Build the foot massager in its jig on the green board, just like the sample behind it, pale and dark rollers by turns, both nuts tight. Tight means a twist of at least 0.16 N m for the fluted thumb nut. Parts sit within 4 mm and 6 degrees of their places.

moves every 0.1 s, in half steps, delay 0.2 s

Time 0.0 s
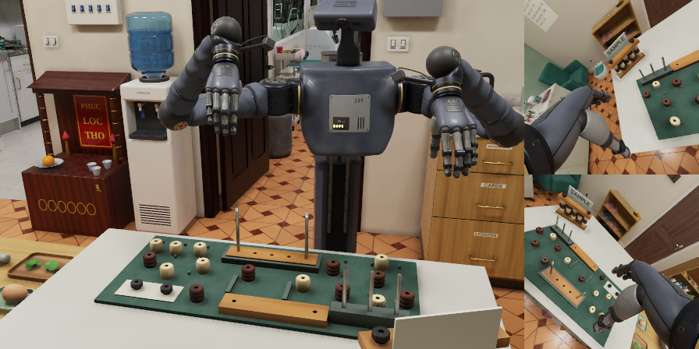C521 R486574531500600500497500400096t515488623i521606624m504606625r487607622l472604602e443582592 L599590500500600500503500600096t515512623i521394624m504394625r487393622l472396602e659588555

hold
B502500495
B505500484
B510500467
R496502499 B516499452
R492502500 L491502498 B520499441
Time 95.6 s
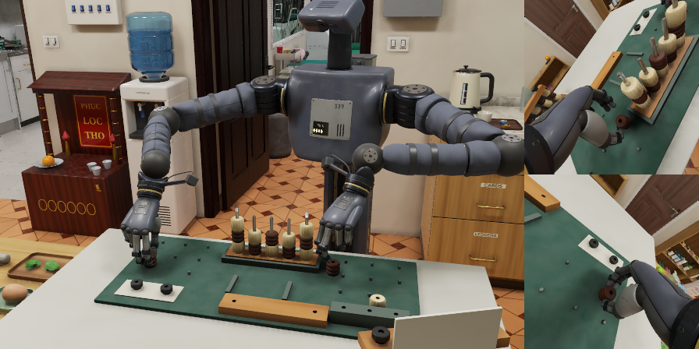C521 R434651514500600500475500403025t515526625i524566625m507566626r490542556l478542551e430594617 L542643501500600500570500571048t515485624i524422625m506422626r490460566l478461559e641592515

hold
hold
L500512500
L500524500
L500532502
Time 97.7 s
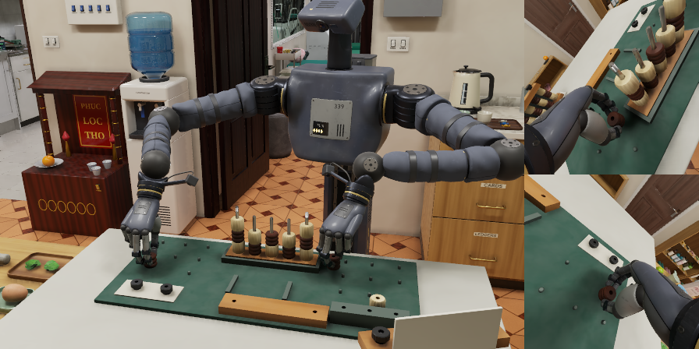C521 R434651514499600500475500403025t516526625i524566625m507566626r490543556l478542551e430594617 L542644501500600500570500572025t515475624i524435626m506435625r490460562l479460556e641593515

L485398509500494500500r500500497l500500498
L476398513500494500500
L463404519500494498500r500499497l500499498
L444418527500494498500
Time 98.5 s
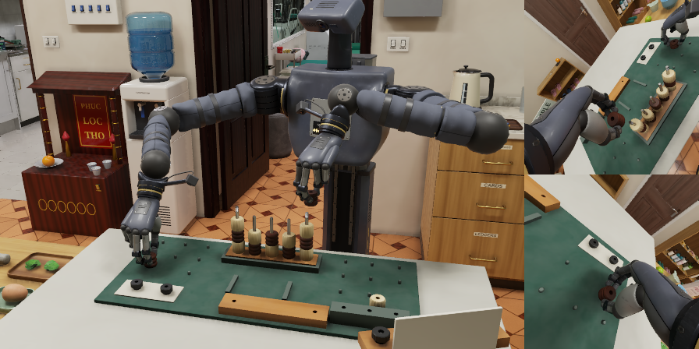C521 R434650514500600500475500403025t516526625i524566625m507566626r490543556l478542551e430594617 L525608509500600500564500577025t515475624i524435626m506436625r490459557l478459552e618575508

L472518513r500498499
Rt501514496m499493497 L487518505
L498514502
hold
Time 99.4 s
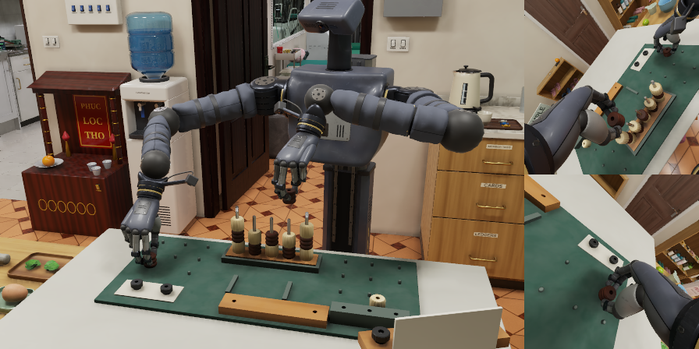C521 R434651514500600500475500403025t516526624i524567625m506566625r490543556l478542551e430595617 L518611513500600500563500578025t515475624i524435626m506436625r490457556l478458551e610575507

L500518500
L500526498
Rt500514497 L500532498
L500532498
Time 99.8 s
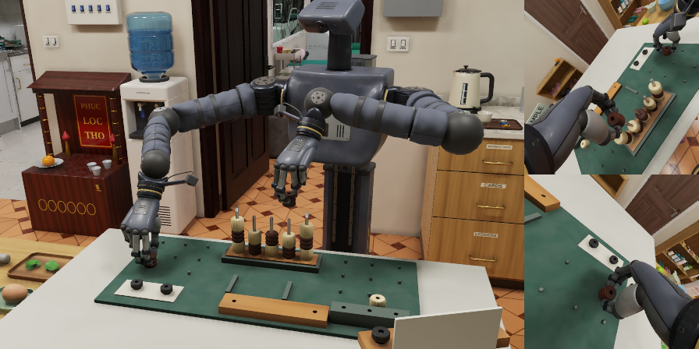C521 R434651514500600500475500403025t516526624i524567625m506566625r490543556l478542551e430595617 L518614513500600500563500578025t515475624i524435626m506436625r490457556l478458551e610577507

L500526498
L500518500
L500512500
L500508500
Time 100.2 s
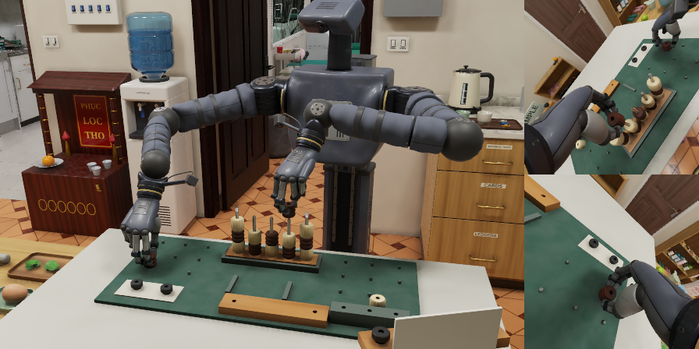C521 R434651514500600500475500403025t516526625i524566625m506566625r490543556l478542551e430595617 L517620513500600500563500578025t515475624i524435626m506436625r490457556l478458551e610581507

L500510500
L500512500
L500510500
L502506500
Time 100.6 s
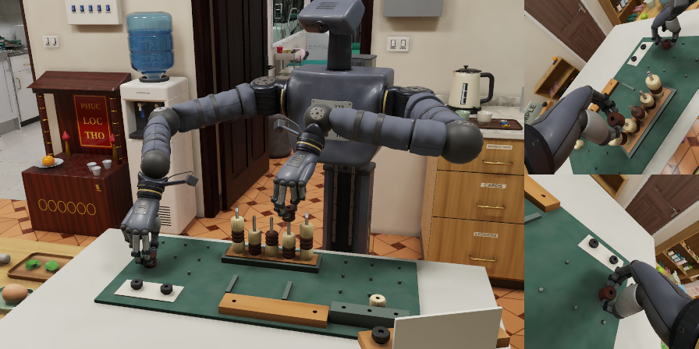C521 R434651514500600500475500403025t516526625i524566625m506566625r490543556l478542551e430595617 L517622513500600500563500578025t515475624i524435626m506436625r490457556l478458551e610582507

hold
L500500502
hold
hold
hold
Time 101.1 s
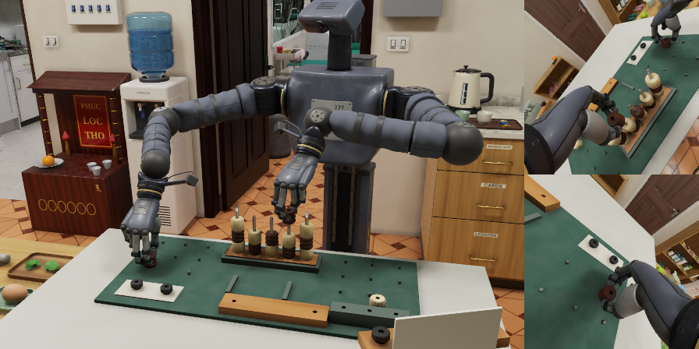C521 R434651514500600500475500403025t516526625i524566625m506566625r490543556l478542551e430595617 L517623513500600500563500578025t515475624i524435626m506436625r490457556l478458551e610582507

L500510500
R500496500 L500520500
R502484500 L500530500
R506470501500498498500e498482498 L500532498
R529456503500494498500 L502526500
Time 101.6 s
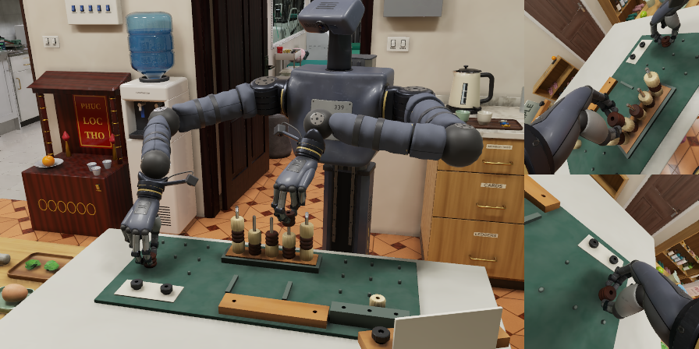C521 R434650514500600500475500403025t516526625i524566625m506566625r490543556l478542551e430594617 L517626513500600500563500578025t515475624i524435626m506436625r490457556l478458551e610585507

R552448504500490500500 L502514500t500489498i499506498m500505498
R570442505502486502500 L502508502t500496499i500502499m500502499
R578438505502484500500t500515496i499493498 L500504500t500501500i500499500m500499500
R582436505500484500500 Lt500502500i500498500m500498500
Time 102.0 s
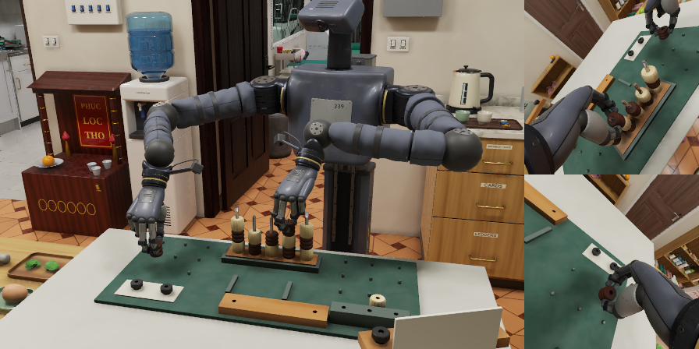C521 R442640514500600500480500402025t515526625i524566625m506566625r490543556l478542551e429590617 L517631513500600500563500578025t514476624i524436625m506436625r490457556l478458551e611587508

R582436505500484500500 L500498500t500503500i500496500m500497500
R582436505500484500500e504472479 L500496500t500504500i500495500m500496500
R583436507502484498500e507466472 L500492500i500494500m500494500r500502502l500501502
R583436507502484498500 L500476500t501507500i500490500m500489500r500501504l500501503e502480498
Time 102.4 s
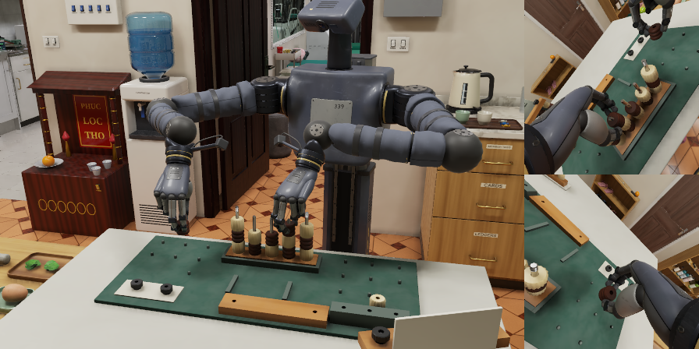C521 R460626516500600500492500400025t515527625i524566625m506566625r490543556l478542551e430585613 L517631513500600500563500578031t514478624i524432625m506433625r490457556l478458551e610587508

R585438506500484500500 L502456500500504500500t501504500r500502507l501502506
R587442506500484500500 L507440493500514500500l500501504
R589450506500484500500 L515436485500526500500r500500504l500500502
R586466504500486500500 L530446466500532500500r500500502l500500502
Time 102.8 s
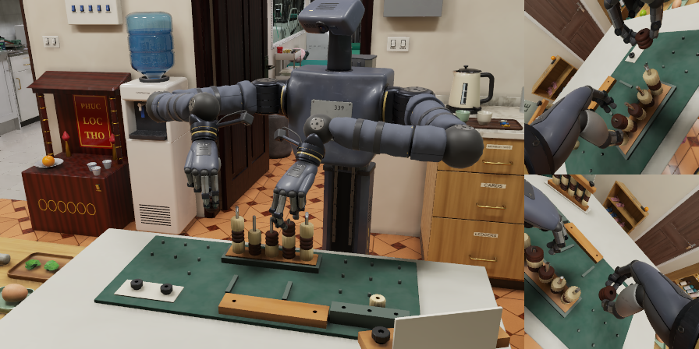C521 R478613517500600500504500400025t515527624i524566625m506566625r490543556l478542551e433579606 L517624512500600500565500576047t515484624i524422625m506422626r490459561l478460555e612582507

R578484505502488500500 L543464449500534500500r500500502
R556506504502490500500 L552490439500534500500
R529518501500494498500 L553510437500534502500r500500502l500500502
R510520500 L552524439502536500500r500501501e566514516
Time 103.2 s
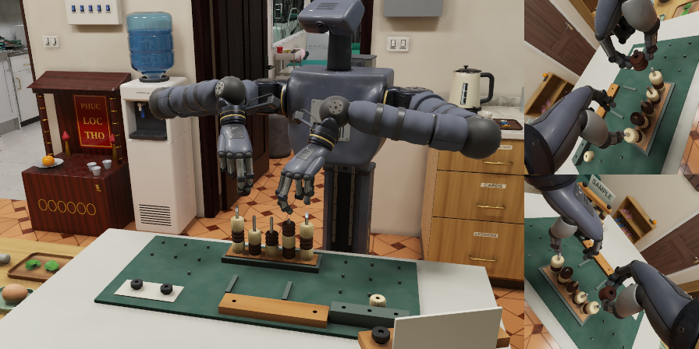C521 R495607518500600500514500401025t515527624i524566625m506566625r490543556l478542551e437577598 L525614504500600499581500559048t515484624i524421625m506421626r490459564l478460558e626580509

R500514502 L548530442500536500500r500501501l501500501
R498508502 L548534442500534500500l501501501
L550538444500534500500
L548540444500536500500
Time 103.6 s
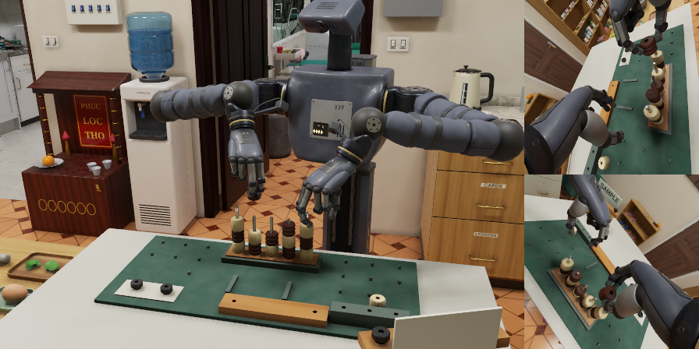C521 R497611519500600500516500401025t515527624i524566625m506566625r490543556l478542551e437578598 L536620491500600500593500536048t515484624i524421625m506421626r490460566l479460559e638584512

L548542444500536500500
L546542444498536500500
L546542444498536500500
L546542444500534500500
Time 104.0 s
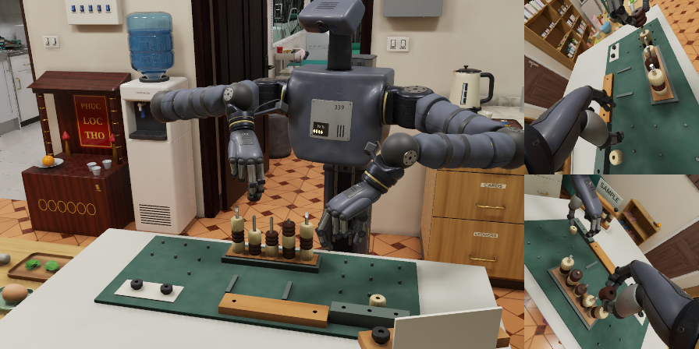C521 R497611519500600500516500401025t515527624i524566625m506566625r490543556l478542551e437578598 L546629479500600500599500511048t515484624i524421625m506421626r490460566l479461560e641589514

L545540447500534500500
L536538456500530500500
L527532468498524500500e478506494
Rt502515496i498493498m501493498 L515524483498516498500
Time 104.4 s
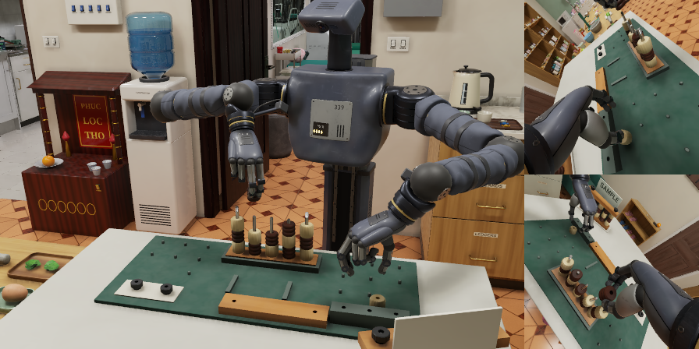C521 R497611519500600500516500401025t515527624i524566625m506566625r490543556l478542551e437578598 L556638467499600501599501485048t515484624i524421625m506421626r490460566l479461560e637594513

L507516493498508498500
L502510500500504498500
L502502500
L502500500500500500500
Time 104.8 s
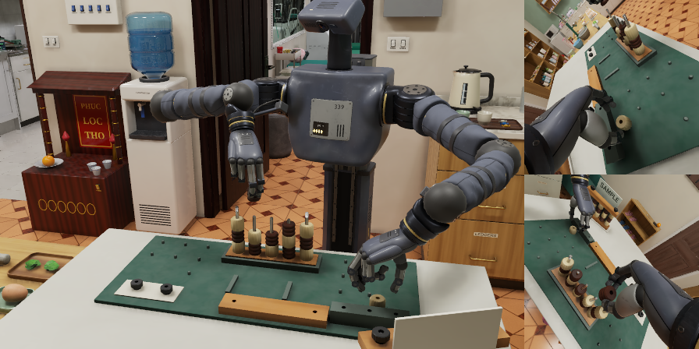C521 R497611519500600500516500401025t515527625i523566625m507566626r490543556l478542551e437578598 L559643464500600500597500475048t515484624i524421625m506421626r490460566l479461560e634595512

hold
R500500500 L500502500
R500508500 L500512500
R500518498 L500524500
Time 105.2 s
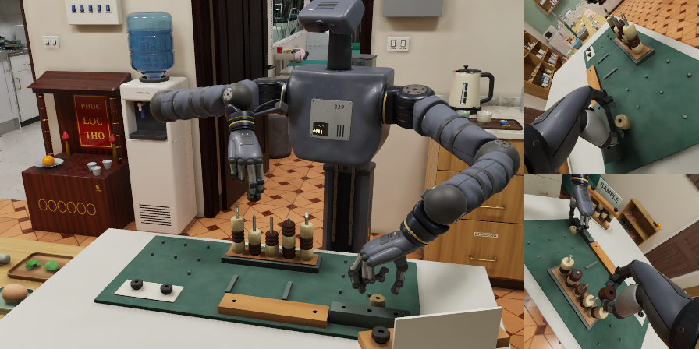C521 R497611519500600500516500401025t515527625i523566625m507566626r490543556l478542551e437578598 L560643464500600500597500475048t515484624i524421625m506421626r490460566l479461560e634595512

R500528498 L500530500
R498532498 L500530502t500496500i500504500m501505500
R498530500 L500522502t500495500i500505500
R498526500 L500514502i500505500m500505500
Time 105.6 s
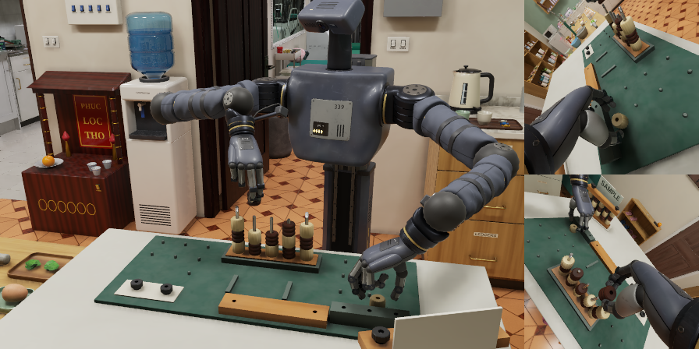C521 R497615518500600500516500401025t515527625i523566625m507566626r490543556l478542551e436581599 L560648464500600500597500475048t515484624i524421625m506421626r490460566l479461560e634597513

R500518500 L500506500t500496500i500505500m500506500
R500512500 Lt500496500i500505500m500506500
R500510502 Li500505500m500506500
R500510502 Lt500496500i500505500m500506500
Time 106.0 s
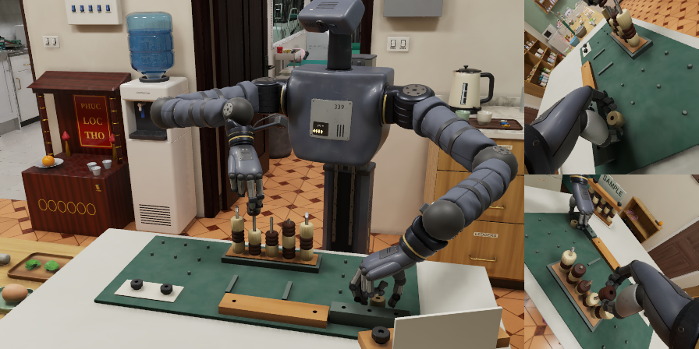C521 R497620518500600500516500401025t515527625i523566625m507566626r490543556l478542551e436583599 L560651464500600500597500475036t515479624i524428625m506429626r490460566l479461560e634598513

R500510500 Lt500496500i500505500m500506500
R500510500 Lt500496500i500506500m500503500
R500506500 Lt500501500i499506500m500500499
Lt500494499i499502499m500504498l500500499
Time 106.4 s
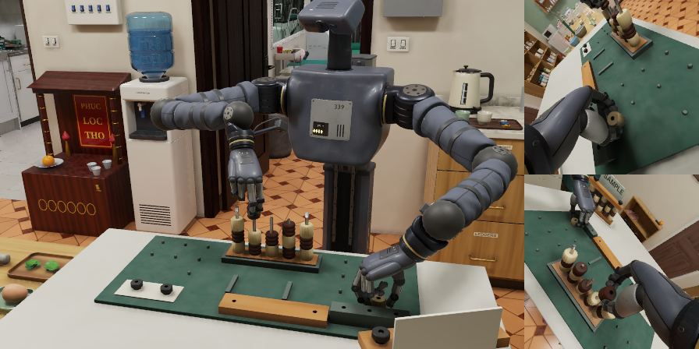C521 R497623518500600500516500401025t515527625i523566625m507566626r490543556l478542551e436585599 L560651464500600500597500475027t515476625i524434626m506435626r490460566l479461560e634598513

Lt500488497i499503498m500506497r500500497l500500498
Lt501487497m500506498l501500497
R500500500 Li499505499r500500497
R500510500 Lr500500497l501499497
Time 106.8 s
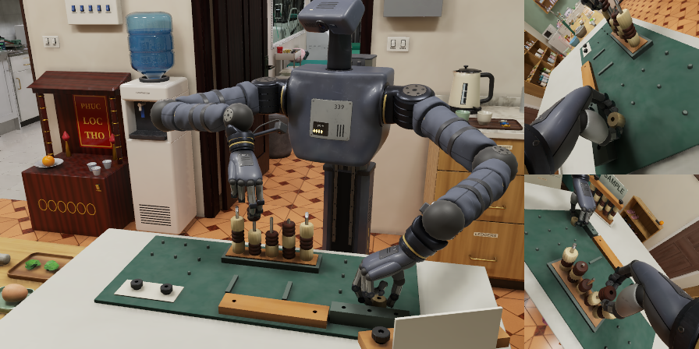C521 R497623518500600500516500401025t515527625i523566625m507566626r490543556l478542551e436585599 L560651464500600500597500475026t515476624i524435625m507435625r490460565l479461559e634598513

R500520502 L500498502m499506498r500500497
R500530502 L498486502500498500500r500500497l500500498
R502532502e502508500 L496472503500494500500r500500497l500500498
R502526500 L485462515500486500500
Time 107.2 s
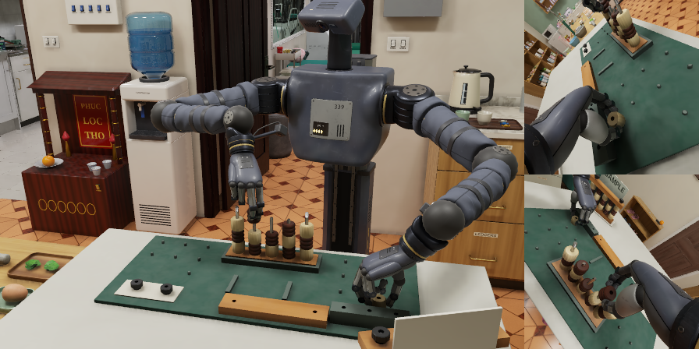C521 R497626518500600500516500401025t515527625i523566625m507566626r490543556l478542551e436587600 L560650464500600500597500475025t516475624i524435626m506435625r490460561l479460555e634598513

R500514500t502511497i499495499m499494498 L473460530500476500500r500499497l500499498
R500508502t501504499i500498499m500498499 L461458542500470500500
Rt500499500i500501500m500501500 L454454545500466500500
Rt499498500i500502500m501502500 L452454548500464502500t500487497i499506498m500507498r499499499l500499499e516470501
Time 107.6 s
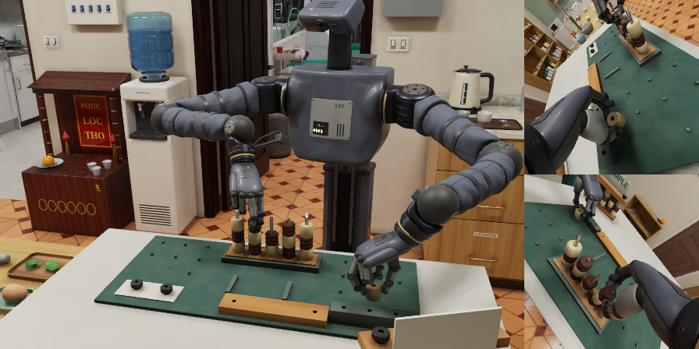C521 R497631518500600500516500401025t516526624i523567625m506566626r490543556l478542551e436588600 L555642468500600500599500488025t516475624i524435626m506435625r490460558l479460553e639594514

Rt500497500i500503500m500504500 L452456548500464502500t500486497i499507498m500508498e508472499
R500498500t500496500i500504500m500505500 L452456548500464500500t500485497r500499499l500499499e502474498
R500492500t500496500i500504500m500505500r500499502l500499502 L452456548500464500500t500485496m500508497r500498499
R500474500t500495500i500505500m500505500r500497504l501498503 L454454547500464500500
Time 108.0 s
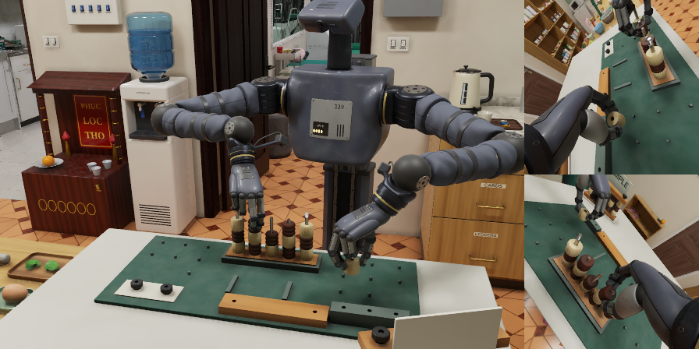C521 R497631518500600500516500401031t515523625i524569625m507569626r490543556l478542551e436588600 L545633478500600500599500514025t515475624i523435625m506436626r490459557l478459552e640589514

R498452500t500497500r500497505l501498505 L452454548502464500500
R489432496r500499506l500499504 L452454548502464500500
R475422486 L452456550500464500500
R450438473r500501503l500500502 L452456550500462500500
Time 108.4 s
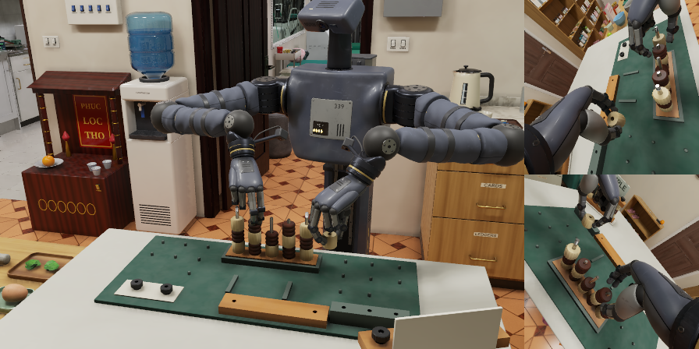C521 R497624518500600500516500401041t515519625i524575625m507575626r490540561l479540555e436584599 L535623489500600500592500540025t515475624i523435625m506436626r490457556l478458551e634583511

R425464461r500500502 L452458548500462500500
R412494454r500500502l501500502 L450458548500464500500e431464489
R409518452 L449462551500464500500e423460492
R412534454 L447466553500464500500
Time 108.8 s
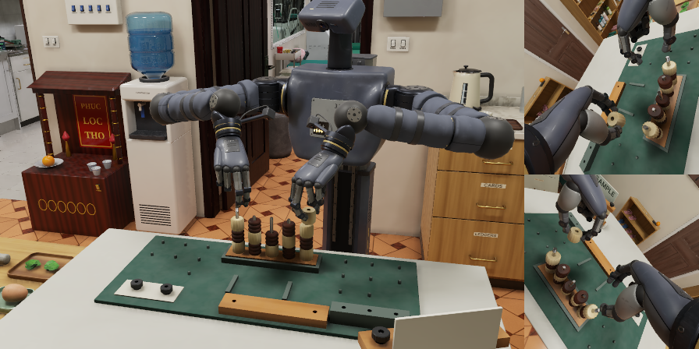C521 R485613511500600500516500401042t515518625i524575625m507575626r490540565l478539558e435581600 L524613499500600499577500564025t515475624i523435625m506436626r490457556l478458551e621577508

R416538457l500500501e502514498 L447474553502466500500
R427538461498500502500 L451486550502468500500
R441536468 L458500545500470500500
R464534480 L471512530500478500500
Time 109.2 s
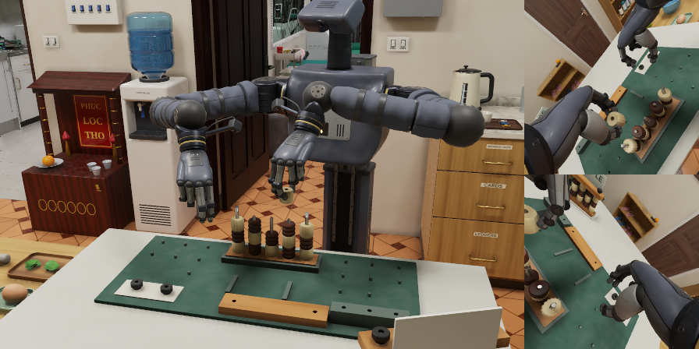C521 R466620501501600500516500401042t515518625i524575625m507575626r490541566l479539559e436584599 L513607510500600500558500582025t515475624i523435625m506436626r490457556l478458551e603571508

R480526490 L485518515500486500500
R493514495 L497518505
L502514502500498500500
R502500502
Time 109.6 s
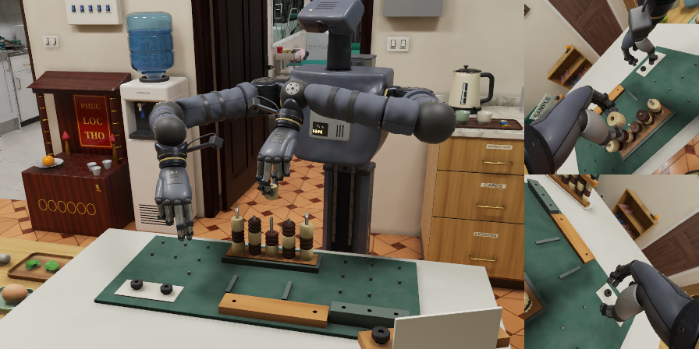C521 R458626498500600500516500401042t515518625i524575625m507575626r490540566l478539559e437587598 L507610516500600500545500589025t515475624i523435625m506436626r490457556l478458551e594571509

hold
hold
hold
L500508500
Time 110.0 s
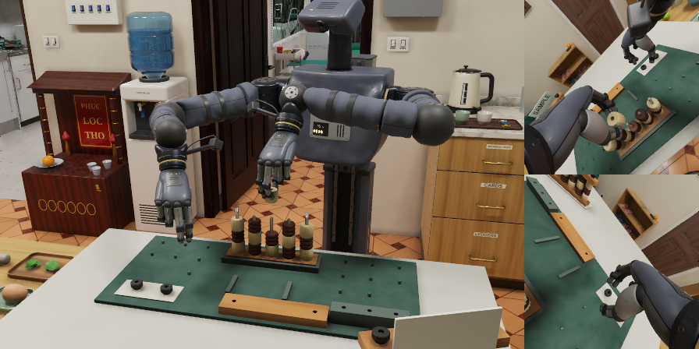C521 R459627498500600500516500401042t515518625i524575625m507575626r490540566l478539559e437587599 L508611516500600500545500589025t515475624i523435625m506436626r490457556l478458551e594572509

L500518498
L500526498
L500530500e506512497
L500530500e502506500
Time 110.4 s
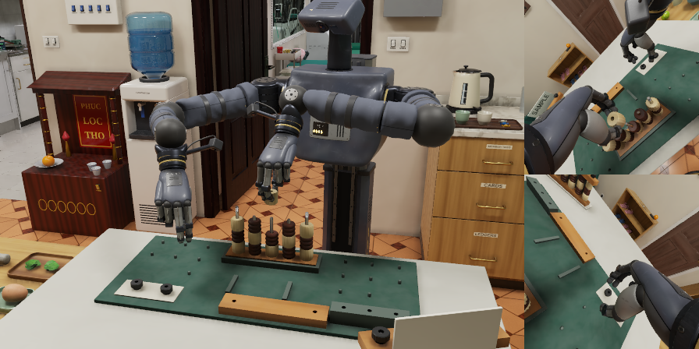C521 R459627498500600500516500401042t515518625i524575625m507575626r490540566l478539559e437587599 L507614516500600500545500589025t515475624i523435625m506436626r490457556l478458551e594574509

L502526500e500508500
L502516500
L500510500
L500510500
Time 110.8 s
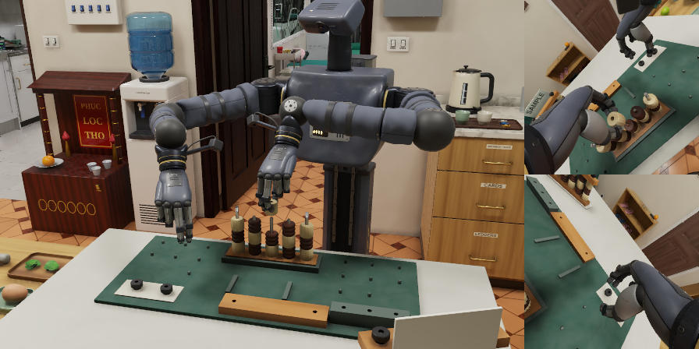C521 R459626498500600500516500401042t515518625i524575625m507575626r490540566l478539559e437587599 L507619515500600500545500589025t515475624i523435625m506436626r490457556l478458551e595575509

L500510500
L500510500
L500510500
hold
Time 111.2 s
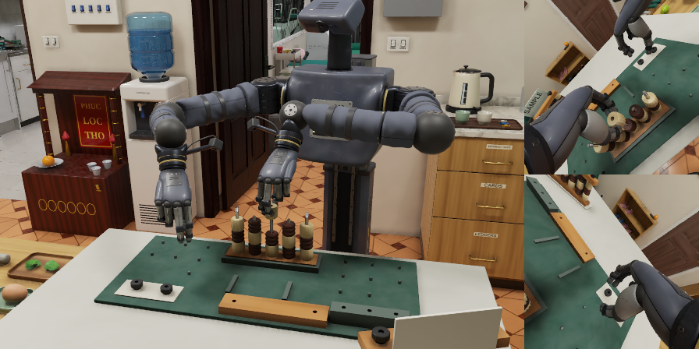C521 R459627498500600500516500401042t515518625i524575625m507575626r490540566l478539559e437587599 L507622515500600500545500589025t515475624i523435625m506436626r490457556l478458551e595577509

hold
hold
L500510500
L500522500
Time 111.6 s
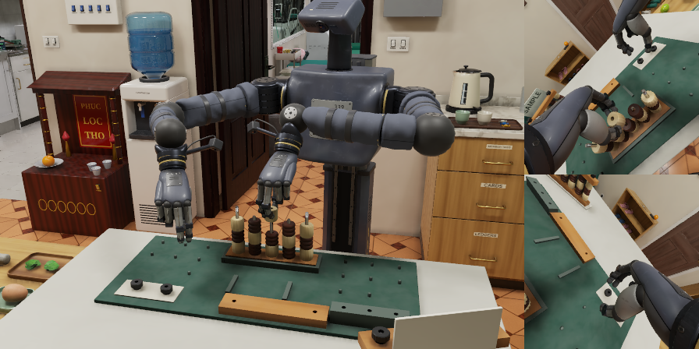C521 R459627498500600500516500401042t515518625i524575625m507575626r490540566l478539559e437587599 L507623515500600500545500589025t515475624i523435625m506436626r490457556l478458551e595577509

L500532500
L500532500t499485496i500506498
L500524500
L500514500t499489498i500505499m500506498
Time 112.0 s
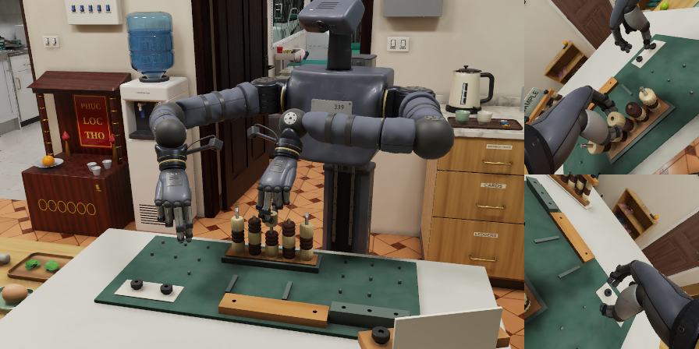C521 R459627498500600500516500401042t515518625i524575625m507575626r490540566l478539560e437587599 L507628515500600500545500589025t515475624i523435625m506436626r490457556l478458551e595581509

L502508500t501496499i499501500m500502499
Lt501501500i499499500m500499500
Lt501502500i499497500m500498500
Lt500503500i500496500m500497500
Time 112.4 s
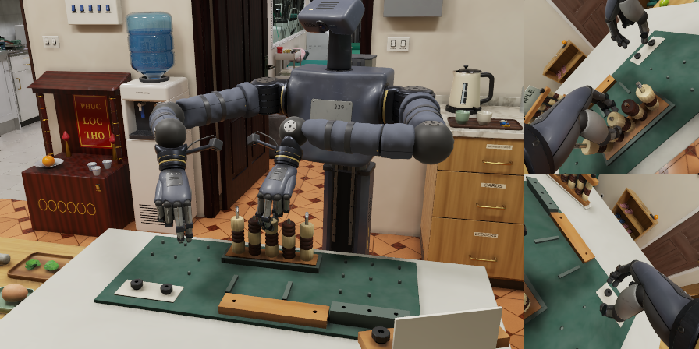C521 R459627498500600500516500401042t515518625i524575625m507575626r490540566l478539559e437587599 L507631515500600500545500589026t514476624i524435625m506435626r490457556l478458551e595582509

L500498500t500504500i500496500m500496500
L500492500i500496500m500494500r500501502l500501501
L500474502t500510500i500488500m500487500r500501504l501503503
L499460496t500512500i500486500m500485500l501502505
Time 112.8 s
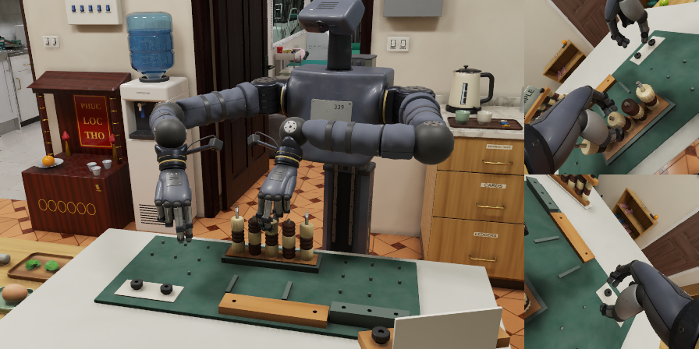C521 R459627498500600500516500401042t515518625i524575625m507575626r490540566l478539559e437587599 L507631515500600500545500589034t515480624i524430625m506431626r490457556l478458551e595582509

L498458470500496500500t500509500r500501506l500501503
L499468441500492500500r500500504l500500502e512480498
L499492421500492500500l500500502e514490499
L499516411500490500500r500500502e508508499
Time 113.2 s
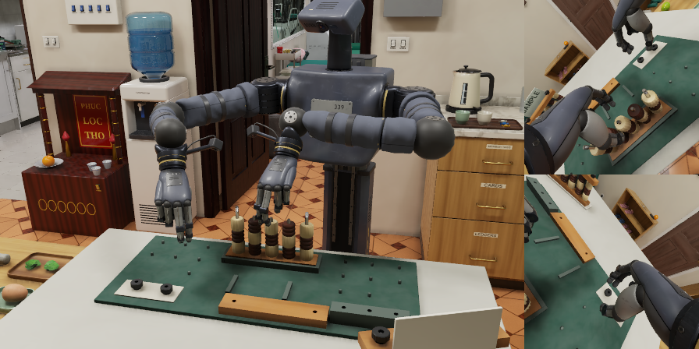C521 R459626498500600500516500401042t515518625i524575625m507575626r490540566l478539559e437586599 L507623511500600500543500590059t515490624i524417625m506416626r490459562l478461556e596578508

L498532407500490500500e506518499
R500496498 L497534409498490500500l500500502
L500542413498490500500r500501501
L500544413498490500500r500501501
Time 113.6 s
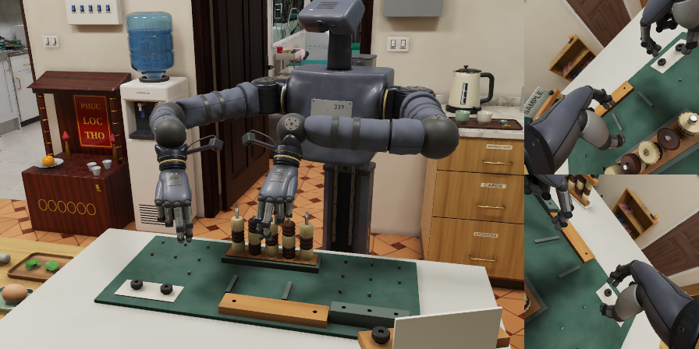C521 R459626497500600500516500401042t515518625i524575625m507575626r490540566l478539560e437587599 L507627492501600500537499593061t515491624i524416625m506415626r490459564l478461557e597580508

L498546413498492500500r500501501l501500501
L496546417498492500500
L497542433498492502500e476516504
L499538451498494502500
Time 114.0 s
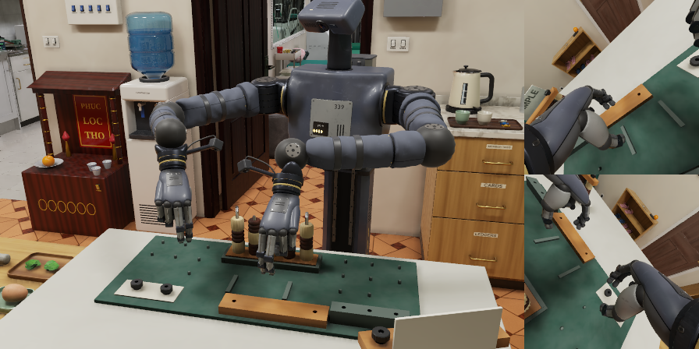C521 R459627497500600500516500401042t515518625i524575625m507575626r490540566l478539560e437587599 L507636473501600500530500595061t515491624i524416625m506415626r490460566l479461559e594586509

L501528473498496500500
L500522490
L497510496500498500500
hold
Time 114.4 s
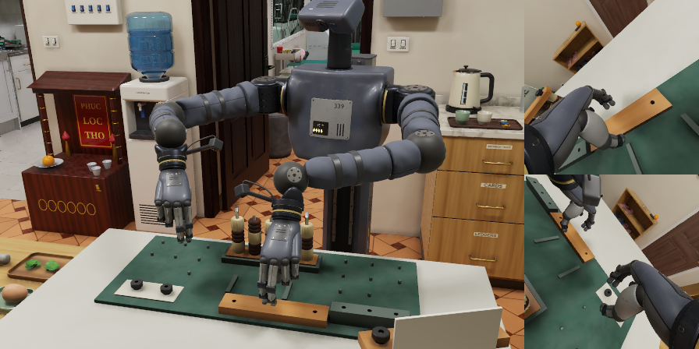C521 R459627497500600500516500401042t515518625i524575625m507575626r490540566l478539560e437586599 L507643463501600500526500597061t515491624i524416625m506415626r490460566l479461559e591588510

hold
hold
L502514500
L502528500
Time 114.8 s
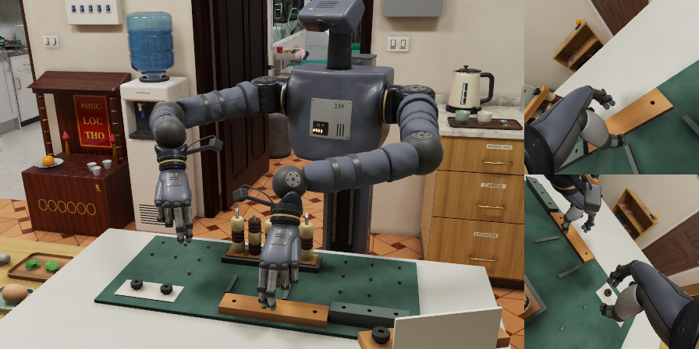C521 R459627498500600500516500401042t515518625i524575625m507575626r490540566l478539560e437586599 L506644463501600500526500597061t515491624i524416625m506415626r490460566l479461559e590588510

L500536502
L500534502502500502500t500496500i500504500m500505500
L500526500t500495500i500505500
L502516500t500495500i500505500m500506499
